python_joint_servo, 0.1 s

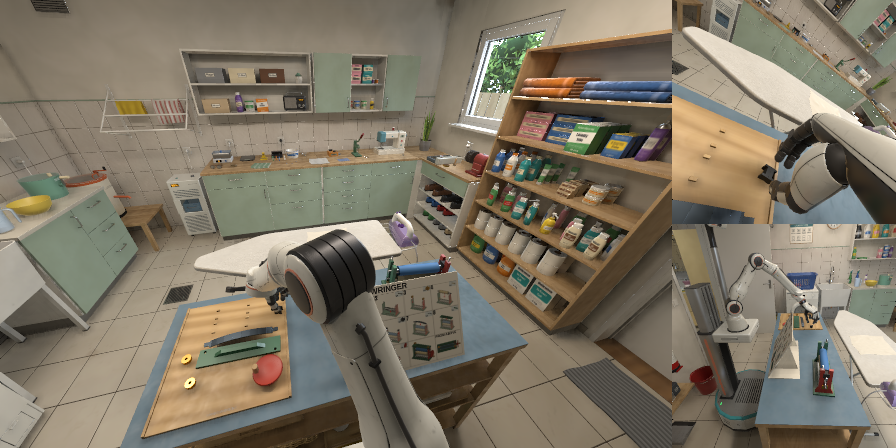R joints -28 30 105 -67 32 82, 661 239 77, 0 0 -100, 97 -22 0, 31, tips 21 40 177, 34 93 178, 9 92 178, -14 57 94, -30 55 84. Torso joints 587. Base. Camera 29 139 816, 83 -18 -53, -21 -98 0
arm.servo_j([-0.488, 0.527, 1.834, -1.163, 0.559, 1.427])
arm.gripper.move(0.031)
arm.move_thumb(0.021, 0.040, 0.177)
arm.move_index(0.034, 0.093, 0.178)
arm.move_middle(0.009, 0.092, 0.178)
arm.move_ring(-0.014, 0.057, 0.094)
arm.move_little(-0.030, 0.055, 0.084)
torso.move(0.587)
base.move(0.000, 0.000, 0.000)

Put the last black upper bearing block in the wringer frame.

arm.servo_j([-0.493, 0.579, 1.810, -1.211, 0.554, 1.498])
